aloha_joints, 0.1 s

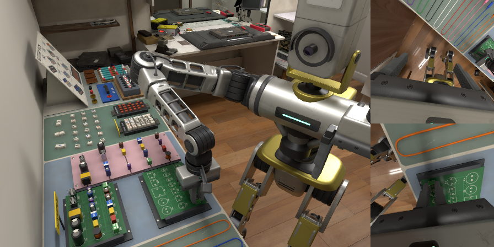R joints 111 42 -117 126 -84 72 14, 340 -145 29, 0 0 -100, 91 -42 0, 13. L joints 155 36 -121 95 139 -100 49, 361 180 327, 0 0 -100, 0 -100 0, 110. Torso joints 329. Base. Camera 742 162 639, -62 -54 -57, -66 75 0
[2.699, 0.633, -2.112, 1.665, 2.434, -1.737, 0.856, 1.00, 1.945, 0.741, -2.036, 2.203, -1.461, 1.250, 0.243, 0.12, 0.329, 0.000, 0.000, 0.000]

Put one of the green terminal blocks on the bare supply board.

[2.699, 0.632, -2.112, 1.664, 2.434, -1.738, 0.856, 1.00, 1.943, 0.740, -2.037, 2.203, -1.463, 1.248, 0.244, 0.25, 0.329, 0.000, 0.000, 0.000]
